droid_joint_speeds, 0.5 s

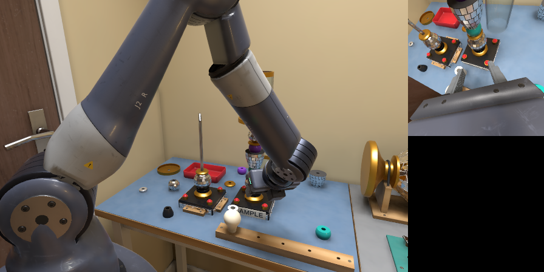R joints 44 45 99 66 51 49, 484 -189 111, 58 43 -70, 60 -80 0, 56. Torso joints 461. Base. Camera -122 -348 458, 84 45 -29, 46 -89 -4

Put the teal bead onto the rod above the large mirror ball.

[0.34, 0.41, -0.70, -0.29, 0.23, 0.25, 0.49, 0.000, 0.000, 0.000, 0.000]
